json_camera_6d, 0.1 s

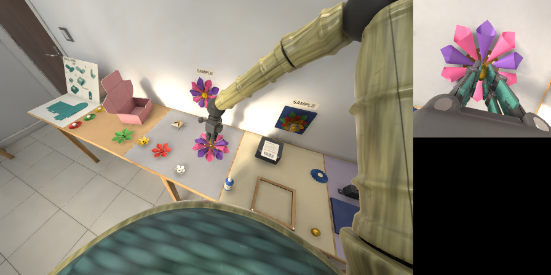R 28 6 802, -7 62 78, 56 -62 55, 14. Base. Camera 1450, 0 -67 -75
{"arm": {"position": [0.028, 0.006, 0.802], "rotation": [-0.823, -0.477, 0.307, 0.563, -0.621, 0.546], "gripper": 0.014}, "base": [0.000, 0.000, 0.000]}

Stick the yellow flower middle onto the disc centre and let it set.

{"arm": {"position": [0.028, 0.017, 0.812], "rotation": [-0.823, -0.478, 0.306, 0.563, -0.620, 0.546], "gripper": 0.011}, "base": [0.000, 0.000, 0.000]}
